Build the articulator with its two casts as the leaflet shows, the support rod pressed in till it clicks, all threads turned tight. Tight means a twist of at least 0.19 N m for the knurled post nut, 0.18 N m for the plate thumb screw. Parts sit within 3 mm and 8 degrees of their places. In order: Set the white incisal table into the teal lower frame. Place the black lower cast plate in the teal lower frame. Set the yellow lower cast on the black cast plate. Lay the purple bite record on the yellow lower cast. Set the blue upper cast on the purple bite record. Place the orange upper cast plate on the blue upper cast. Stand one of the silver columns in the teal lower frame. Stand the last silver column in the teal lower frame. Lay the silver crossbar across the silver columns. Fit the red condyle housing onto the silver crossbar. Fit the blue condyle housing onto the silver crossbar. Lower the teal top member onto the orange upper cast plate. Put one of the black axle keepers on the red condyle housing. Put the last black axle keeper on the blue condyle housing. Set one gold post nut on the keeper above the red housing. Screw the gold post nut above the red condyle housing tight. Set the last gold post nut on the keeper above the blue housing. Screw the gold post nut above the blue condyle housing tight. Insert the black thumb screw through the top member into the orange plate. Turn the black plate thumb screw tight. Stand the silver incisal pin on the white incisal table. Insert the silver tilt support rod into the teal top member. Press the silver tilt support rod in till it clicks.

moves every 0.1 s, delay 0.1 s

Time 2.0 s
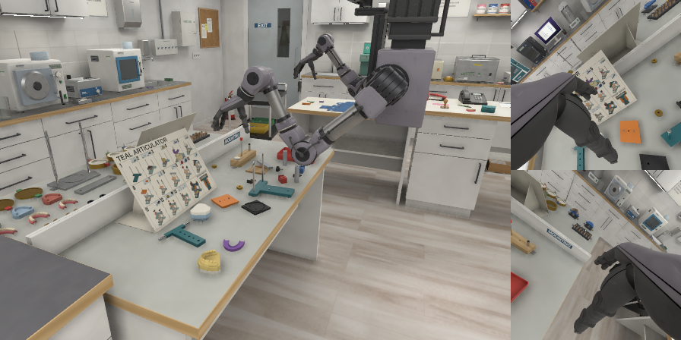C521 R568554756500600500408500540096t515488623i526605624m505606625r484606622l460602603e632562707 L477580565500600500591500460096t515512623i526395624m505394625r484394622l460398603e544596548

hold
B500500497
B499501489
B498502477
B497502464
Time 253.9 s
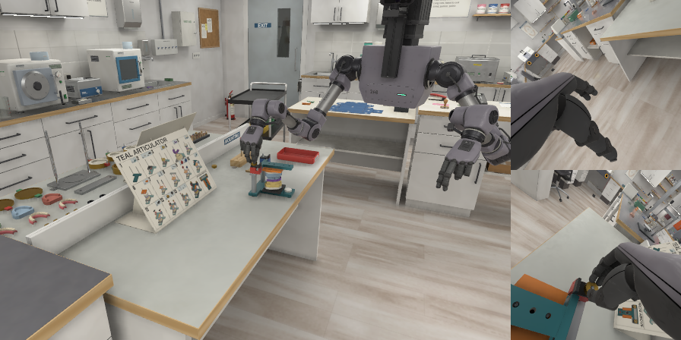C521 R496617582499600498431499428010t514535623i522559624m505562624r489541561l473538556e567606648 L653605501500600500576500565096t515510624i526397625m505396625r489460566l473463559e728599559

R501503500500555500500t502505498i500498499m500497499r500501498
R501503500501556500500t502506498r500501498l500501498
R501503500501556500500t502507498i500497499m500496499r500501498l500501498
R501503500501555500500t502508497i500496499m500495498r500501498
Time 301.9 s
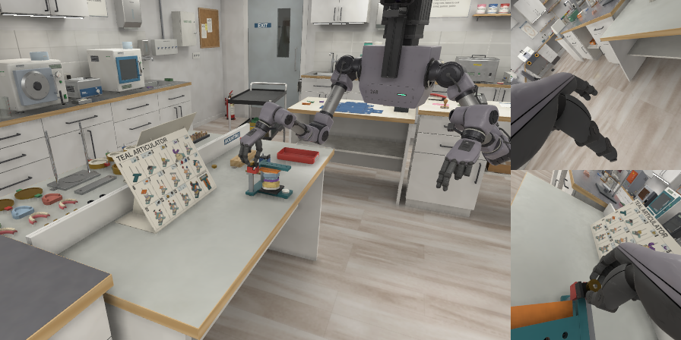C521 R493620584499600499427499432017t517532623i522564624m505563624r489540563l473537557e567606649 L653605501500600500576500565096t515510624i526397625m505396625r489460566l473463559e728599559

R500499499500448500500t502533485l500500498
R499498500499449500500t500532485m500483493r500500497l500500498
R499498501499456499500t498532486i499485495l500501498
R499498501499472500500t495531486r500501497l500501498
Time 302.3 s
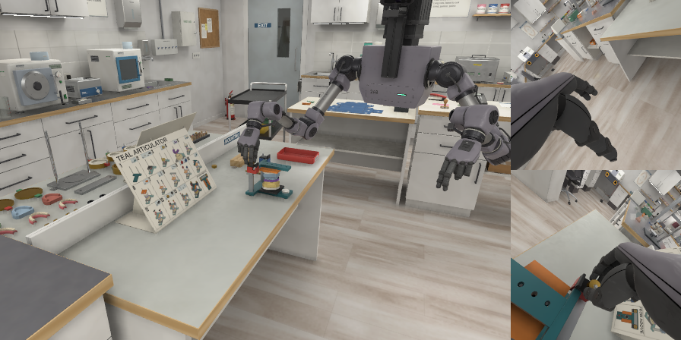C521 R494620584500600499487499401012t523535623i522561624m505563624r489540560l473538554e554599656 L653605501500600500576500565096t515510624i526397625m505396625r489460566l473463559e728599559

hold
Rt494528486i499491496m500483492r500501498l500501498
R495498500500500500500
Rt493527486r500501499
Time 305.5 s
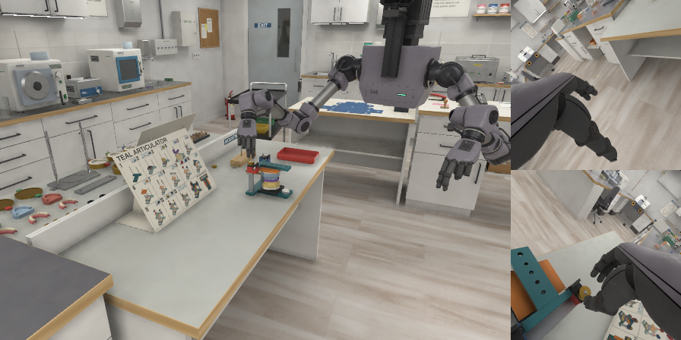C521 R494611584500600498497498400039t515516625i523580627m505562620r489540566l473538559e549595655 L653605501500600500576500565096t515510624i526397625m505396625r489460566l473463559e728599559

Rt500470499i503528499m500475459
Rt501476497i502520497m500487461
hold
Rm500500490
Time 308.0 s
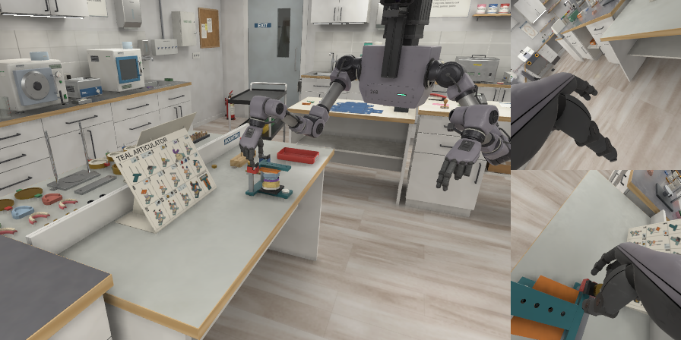C521 R498618581513596526445529422030t515516624i523577626m505543575r489540567l473538560e562595635 L653605501500600500576500565096t515510624i526397625m505396625r489460566l473463559e728599559

R500509500
R500508500
R500507500
R500506500
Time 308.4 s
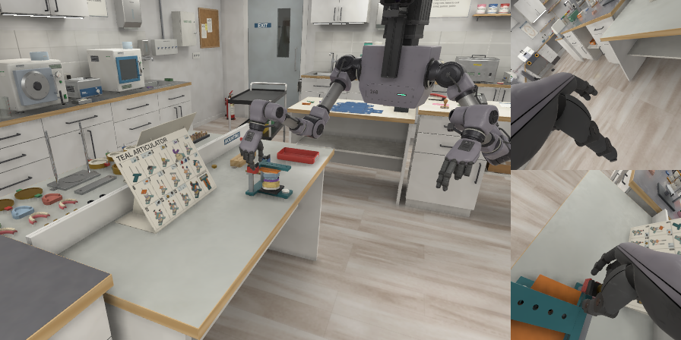C521 R498621581513596526445529422030t515516624i523577626m505543575r489540567l473538560e562596635 L653605501500600500576500565096t515510624i526397625m505396625r489460566l473463559e728599559

R500505500
R500502500
hold
hold
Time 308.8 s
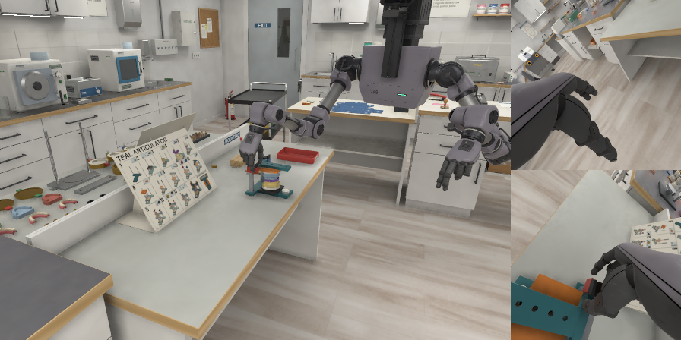C521 R498623581513596526445529422030t515516624i523577626m505543575r489540567l473538560e563597636 L653605501500600500576500565096t515510624i526397625m505396625r489460566l473463559e728599559

Rt500504500i500496500
Rt500507500i499495500
Rt500505500i499495500
Rt500504500i499495500
Rt500503500i499495500
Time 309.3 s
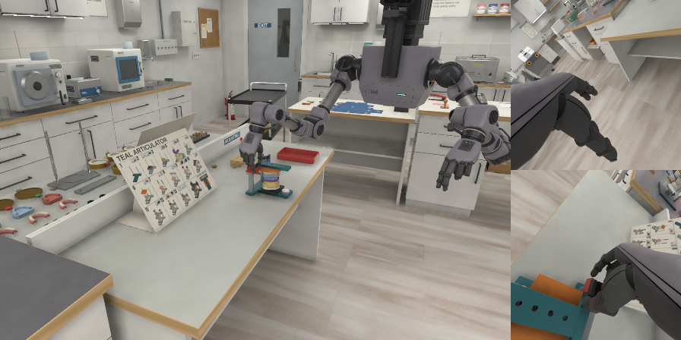C521 R498623581513596526445529422022t515521624i523572626m505543575r489540567l473538560e563597636 L653605501500600500576500565096t515510624i526397625m505396625r489460566l473463559e728599559

Rt500503500
Rt500504500i500497500
Ri499495499m500500499r500500499l500500499
Rt501512497i499486496m500500497r500500497l500500498
Rt502521494i498478492l500500497
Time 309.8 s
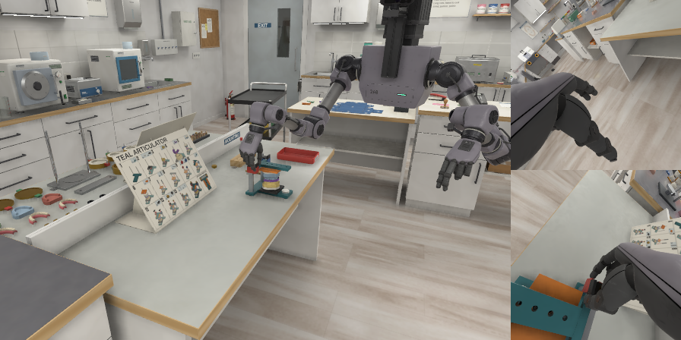C521 R498623581513596526445529422017t515524624i522568626m505544574r489540566l473538559e563597636 L653605501500600500576500565096t515510624i526397625m505396625r489460566l473463559e728599559

Rt502519495i498480493m500500497r500500497
Rm500500497r500500497l500500498
Rt503517496i499482495m500500497r500500497l500500498
Rt501501500i500501500m500500504r500500504l500500503
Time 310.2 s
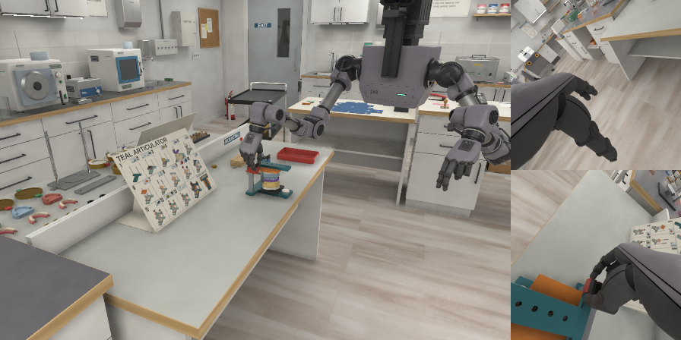C521 R498623581513596526445528422015t514525624i522566625m505544570r489540562l473538556e563597636 L653605501500600500576500565096t515510624i526397625m505396625r489460566l473463559e728599559

hold
Ri500501500r500500504
Ri500499500m500500501
Rt501503500
Ri500498500
hold
Rt501504500i500497500
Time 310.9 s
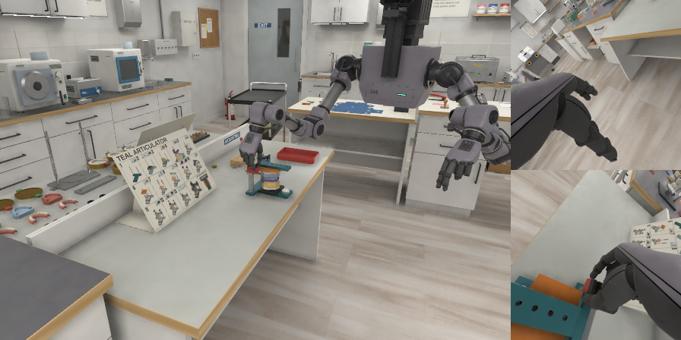C521 R498623581513596526445529422016t515525625i522568626m505543574r489540566l473538560e563597636 L653605501500600500576500565096t515510624i526397625m505396625r489460566l473463559e728599559

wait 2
Rt501512497i499489497m500500499r500500499l500500499
Rt502523493i498478492m500500497r500500497l500500497
Rt503534487i497468486
Rt504535486i497467485m500500497r500500497
Rt505537484i497466483m500500497r500500497l500500498
Rt506536485i497467484m500500497l500500498
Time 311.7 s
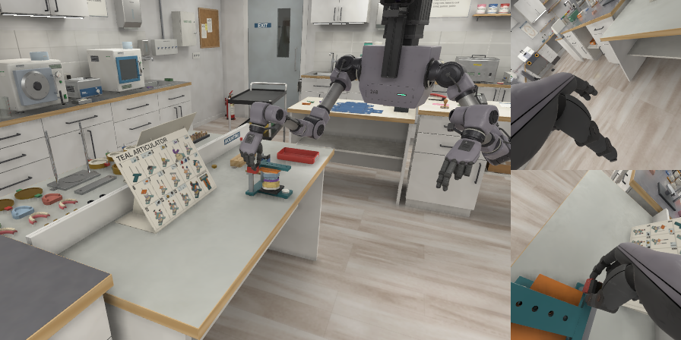C521 R498623581513596526445528422013t513527624i522566625m505543570r489540561l473538556e563597636 L653605501500600500576500565096t515510624i526397625m505396625r489460566l473463559e728599559

Rt506534486i497469485m500500497r500500497l500500498
Rt506531488i498471487m500500497r500501497l500500498
Rt506529490i498473489m500500497l500501498
Rt505527490i498475490m500500497r500501497l500501498
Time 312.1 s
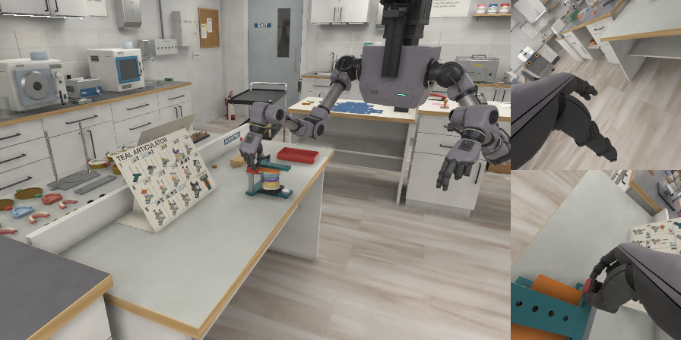C521 R498623581512596526445528422013t514527624i522566625m505544566r488541558l473538554e563597636 L653605501500600500576500565096t515510624i526397625m505396625r489460566l473463559e728599559

Rt505526491i498476491m500500497r500501498l500501498
Rt505525491i498477491m500501498l500501498
Rt505524492i498478492m500501498r500501499
Rm500501499r500501499l500501499
Rl500501499
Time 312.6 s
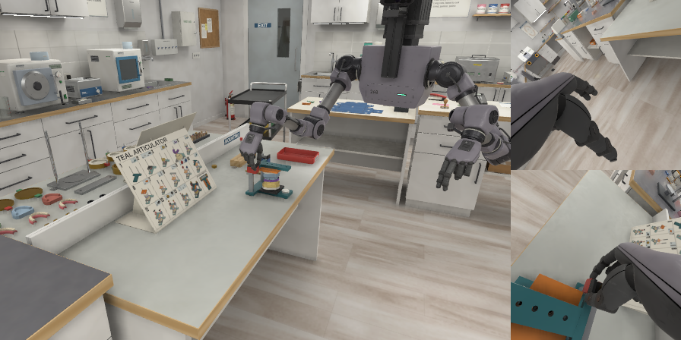C521 R498623581513596526445528421014t514527624i522566625m505545563r488543556l472540551e563597636 L653605501500600500576500565096t515510624i526397625m505396625r489460566l473463559e728599559

Rt504525491i498477491
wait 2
Rt502513497i499488497
Rt501500500i500500501
Rt500499500i500501500
hold
Rt500500499i500500499
Rt500499500i500501500
Rt500496500i500505500m500500501r500500501l500500501
Rt501491500i501510500m500499505r500498505l500499504
